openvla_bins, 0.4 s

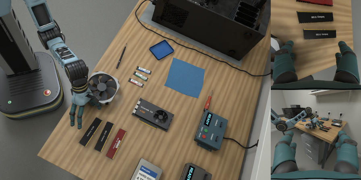R -623 86 745, 94 -12 31, 24 89 -38, 112, tips 19 -66 131, 19 66 131, -19 66 131, -19 -66 131. L -208 105 968, 4 81 59, -48 53 -70, 112, tips 19 66 131, 19 -66 131, -19 -71 129, -19 66 131. Camera 987, 13 -41 -90

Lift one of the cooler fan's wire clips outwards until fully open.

128 128 128 128 128 128 255 128 128 128 128 128 128 128 128 128 128 128 128 130 123 120 88 106 130 255 128 128 128 128 128 128 128 131 129 128 128 128
